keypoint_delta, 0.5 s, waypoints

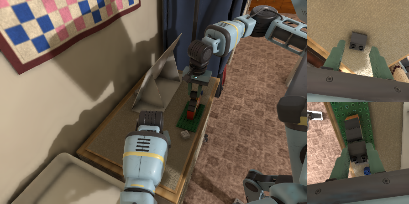R 154 516 586, -1 100 0, -90 -1 44, 30. L -32 607 331, 0 100 0, 99 0 15, 46. Base. Camera 668, -5 69 72, 100 7 0

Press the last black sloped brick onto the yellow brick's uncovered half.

R501508500476499513530500486 L500508500500500499500499499 B500500500
